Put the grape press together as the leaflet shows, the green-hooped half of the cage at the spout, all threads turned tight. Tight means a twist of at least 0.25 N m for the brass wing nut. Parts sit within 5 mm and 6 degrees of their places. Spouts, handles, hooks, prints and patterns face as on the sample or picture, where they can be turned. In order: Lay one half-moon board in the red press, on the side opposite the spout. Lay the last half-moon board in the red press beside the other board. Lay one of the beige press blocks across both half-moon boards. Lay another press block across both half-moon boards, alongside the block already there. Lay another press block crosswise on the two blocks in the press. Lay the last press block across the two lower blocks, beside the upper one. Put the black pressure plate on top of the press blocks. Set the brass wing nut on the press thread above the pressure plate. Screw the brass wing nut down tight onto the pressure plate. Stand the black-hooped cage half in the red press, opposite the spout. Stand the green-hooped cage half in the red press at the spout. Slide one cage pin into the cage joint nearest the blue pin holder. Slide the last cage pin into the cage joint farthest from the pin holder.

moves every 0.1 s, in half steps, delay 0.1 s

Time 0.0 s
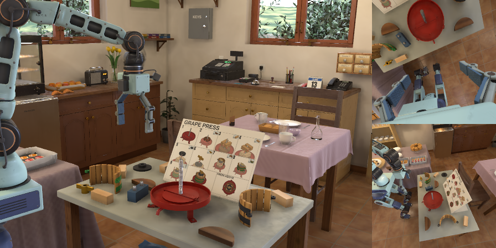C513 R457583574500600501571501430138e378491543

hold
B501498501
B505494502
B510489505
B516484507
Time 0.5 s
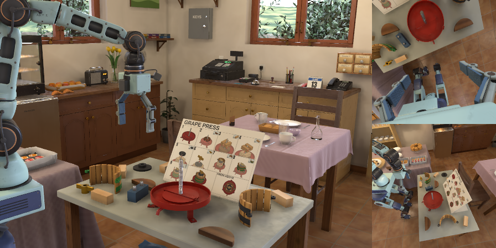C513 R459583574500600501572500430138e379491543

B520478510
B524474512
B527470513
B530467514
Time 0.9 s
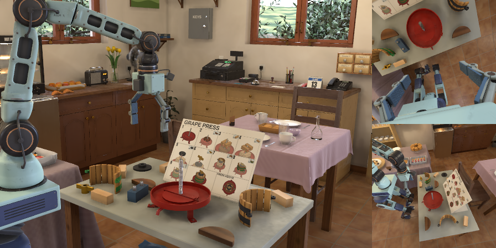C513 R471583577500600501574500433138e391491543

B532465515
B533465516
B534464516
B533465516
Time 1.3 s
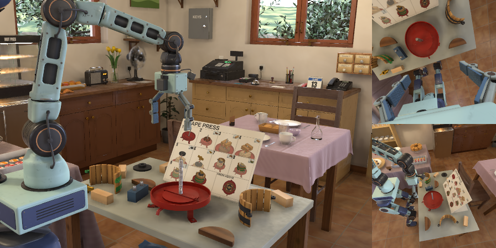C513 R489583582500600501577500436138e410491544

B531467515
B528469514
B525472512
B522476511
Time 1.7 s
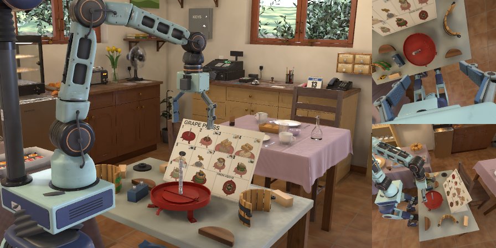C513 R507583587500600500580501440138e430491546

B519480509
B514485507
B509491504
B503496502
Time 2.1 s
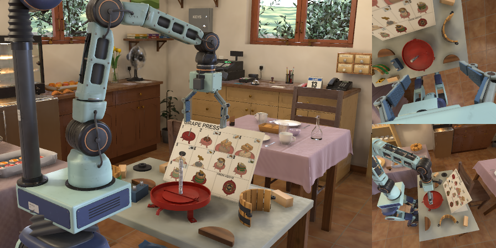C513 R516583591500600500581501442138e442491548

hold
hold
hold
hold
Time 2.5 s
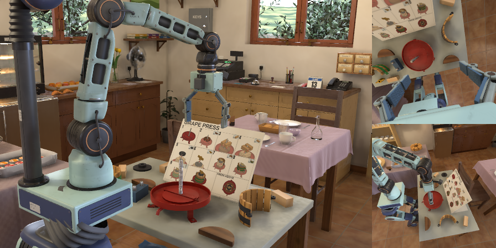C513 R516583591500600501581501442138e443491548

R501490494500500500460
R505482484500502500460
R508486468500506500460
R511502452500514500460
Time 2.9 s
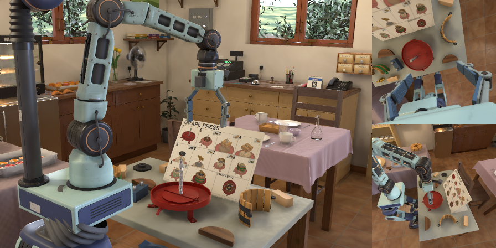C513 R517580589500600501581500441122e442491547

R513526442500526500461
R515550438500540500500
R513566445500550500500
R511574452500556500500
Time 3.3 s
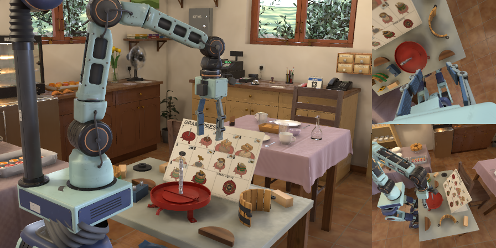C513 R520588576500600501565501424076e442491545

R508580460500558500500
R508582468498556499500
R508586472498558499500
R508586476500558500500
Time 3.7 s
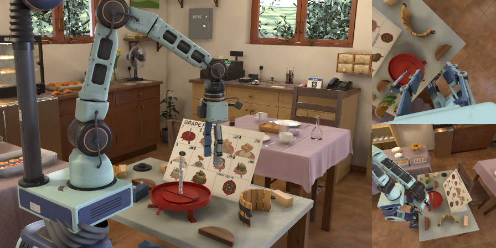C513 R522605568500600501527501404076e447492548

R505584480500556500500
R504584482498556499500
R506586487498558499500
R505588489501556498500
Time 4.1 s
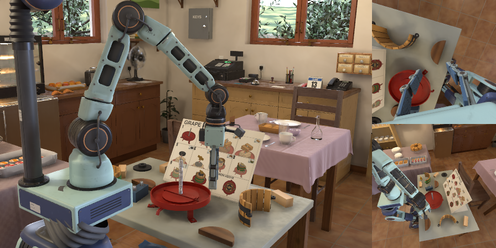C513 R524624564499600500483500401076e457496553

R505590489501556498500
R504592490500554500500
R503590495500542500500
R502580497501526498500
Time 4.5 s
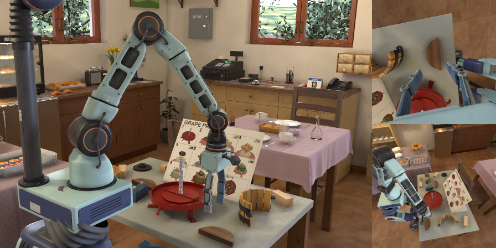C513 R525644562499600500445500416076e471503561

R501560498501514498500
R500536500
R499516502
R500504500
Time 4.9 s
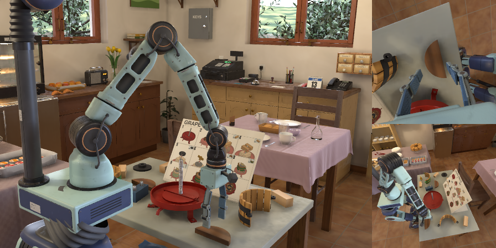C513 R525656561499600501438500422076e480510563

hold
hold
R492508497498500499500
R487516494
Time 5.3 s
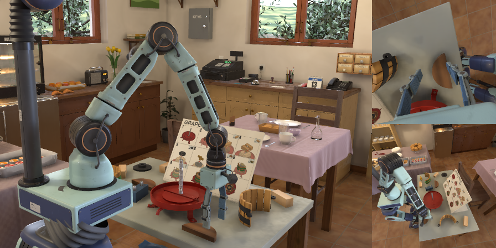C513 R525656561500600501438501422076e481510563

R483522494
R484522492
R487522494
R497520498
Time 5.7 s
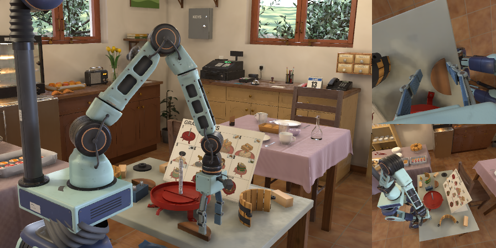C513 R521661560500600500438500422076e483511563

R500516500
R500510500
R500504500
hold
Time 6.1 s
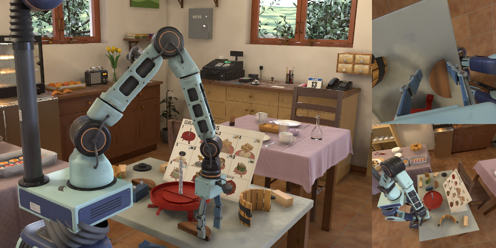C513 R521664559500600500438500422076e485513563

hold
hold
R500490500
R500478500
R494462501500502500500
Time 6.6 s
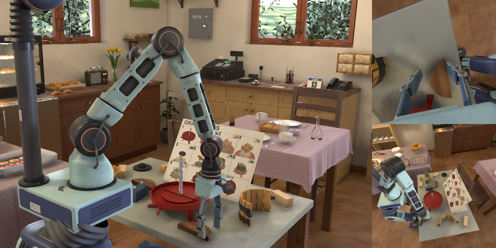C513 R521663560500600500438500422076e485513563

R488454504500504500500
R481464507500504500500
R476484509499504502500
R481502507
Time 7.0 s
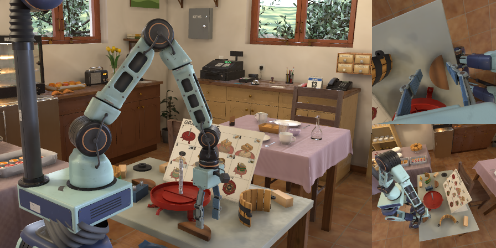C513 R519655560501600500436501423076e477507563

R488512504
R494510501
hold
hold
